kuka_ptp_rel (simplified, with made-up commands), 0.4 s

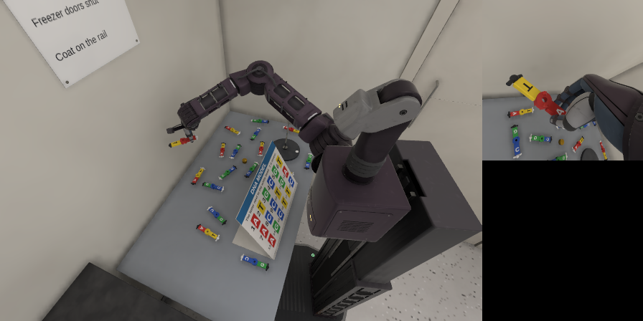R joints 118 43 -130 87 74 -79 104, 574 -319 1121, 0 0 -100, 49 -87 0, 14, tips 13 20 105, 21 46 106, 5 46 105, -9 36 47, -18 35 43. Torso joints 760. Base. Camera 258 331 1752, 11 -64 -76, -99 -11 -5

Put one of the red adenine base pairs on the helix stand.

PTP_REL {A1 0.12, A2 0.01, A3 0.02, A4 0.25, A5 0.00, A6 -0.15, A7 0.17}
GRIP(0.0)
SET_base({forward -18.4, left 5.5, turn_left -14.59})
